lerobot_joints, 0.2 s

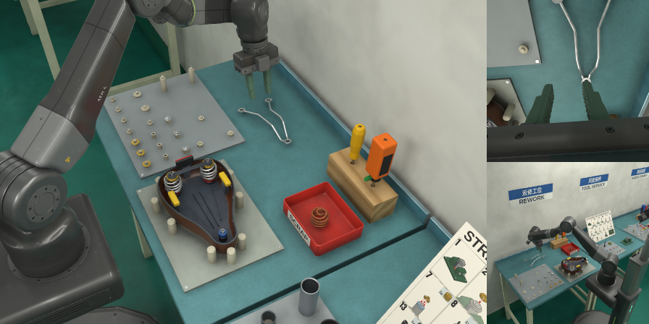R joints -30 64 51 -11 71 -57, 679 238 134, 1 -21 -98, 100 2 1, 38. Torso joints 528. Base. Camera 145 -737 1002, 31 63 -72, 89 -45 -1
{"j1.pos": -30.1, "j2.pos": 63.6, "j3.pos": 50.9, "j4.pos": -11.2, "j5.pos": 71.3, "j6.pos": -56.8, "grip.pos": 34, "t1.pos": 527.9, "forward.pos": 0.0, "left.pos": 0.0, "turn_left.pos": 0.0}

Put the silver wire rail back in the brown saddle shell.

{"j1.pos": -30.1, "j2.pos": 63.8, "j3.pos": 50.6, "j4.pos": -11.2, "j5.pos": 71.6, "j6.pos": -56.9, "grip.pos": 0, "t1.pos": 527.9, "forward.pos": -0.1, "left.pos": -0.2, "turn_left.pos": 0.0}
